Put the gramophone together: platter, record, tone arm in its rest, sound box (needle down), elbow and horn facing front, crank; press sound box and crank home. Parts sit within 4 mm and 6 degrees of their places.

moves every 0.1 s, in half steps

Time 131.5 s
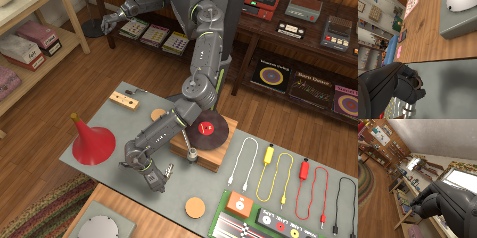C559 R404710520449579466435439456000t512536603i521540605m504541604r491535551l482534546e502696587 L487721312525594524457488589010t515473603i519455603m505448604r491463547l482465543e521645365

L512486492498506511500
L513502489t496479492
hold
hold
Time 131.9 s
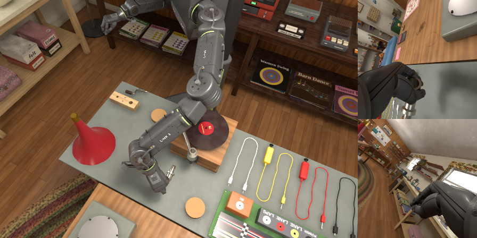C559 R404710519449579466435439456000t512536603i521541605m504541604r491535551l482534546e502696587 L488721311520595523459487591010t514474603i519455603m505448604r491463547l482465543e525642364

hold
Ri500501500 L501498502
hold
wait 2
Lt495479492i499507497 B499502506
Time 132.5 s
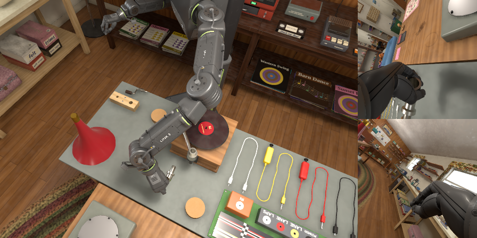C559 R404710519449579466435439456000t512536603i520540605m504541604r491535551l482534546e502696587 L488721310520595523460487591010t514474603i519455603m505448604r491463547l482465543e525642364

B498505516
B496509529
B494512540
B493516551
